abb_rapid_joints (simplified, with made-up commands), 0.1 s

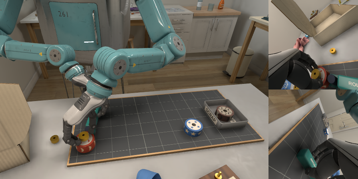R joints 58 6 -87 93 32 -49 -10, 404 144 31, 44 4 -90, -8 100 1, 21, tips 13 28 124, 21 64 125, 3 65 124. L joints 40 31 -38 97 45 -68 -1, 528 156 60, -1 0 -100, -79 61 1, 31, tips 15 -24 124, 24 -70 125, 6 -70 125. Torso joints 317. Base. Camera 837 342 451, -81 -11 -58, -14 99 1
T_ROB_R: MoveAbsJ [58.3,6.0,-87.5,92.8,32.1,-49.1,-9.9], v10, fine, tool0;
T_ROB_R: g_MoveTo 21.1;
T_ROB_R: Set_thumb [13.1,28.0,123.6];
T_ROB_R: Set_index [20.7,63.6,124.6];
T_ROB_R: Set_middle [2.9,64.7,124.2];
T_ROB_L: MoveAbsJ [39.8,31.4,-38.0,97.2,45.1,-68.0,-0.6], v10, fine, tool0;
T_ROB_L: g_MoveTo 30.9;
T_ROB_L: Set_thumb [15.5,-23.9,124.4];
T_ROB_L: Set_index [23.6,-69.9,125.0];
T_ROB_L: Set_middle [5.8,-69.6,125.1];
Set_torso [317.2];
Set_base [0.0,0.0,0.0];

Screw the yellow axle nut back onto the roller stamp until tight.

T_ROB_R: MoveAbsJ [57.9,5.9,-88.2,91.0,32.7,-48.1,-10.7], v100, fine, tool0;
T_ROB_R: g_MoveTo 6.4;
T_ROB_R: Set_thumb [21.3,70.7,101.2];
T_ROB_R: Set_index [20.1,35.0,111.1];
T_ROB_R: Set_middle [4.2,50.6,118.3];
T_ROB_L: MoveAbsJ [35.1,24.0,-35.8,102.8,18.3,-79.2,31.1], v300, fine, tool0;
T_ROB_L: g_MoveTo 31.6;
T_ROB_L: Set_thumb [14.8,-23.2,124.4];
T_ROB_L: Set_index [23.6,-69.5,125.0];
T_ROB_L: Set_middle [6.8,-70.5,125.1];
Set_torso [316.1];
